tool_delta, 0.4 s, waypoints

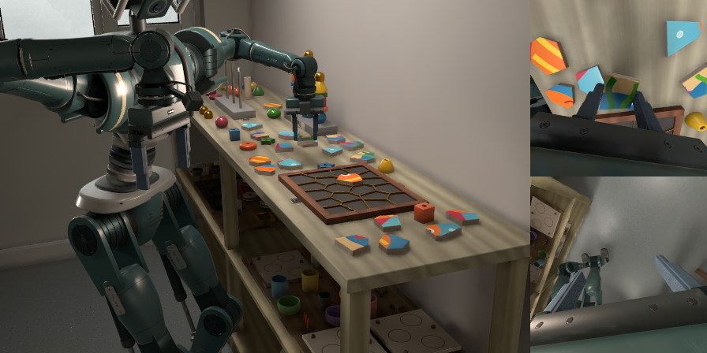R -184 337 999, 0 100 0, -44 0 -90, 110. L 106 507 1793, 1 100 0, 100 -1 -5, 47. Base. Camera 597, -1 33 94, 100 3 0

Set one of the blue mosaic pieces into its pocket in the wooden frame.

R500500500 L374523500500500433497 B500500500
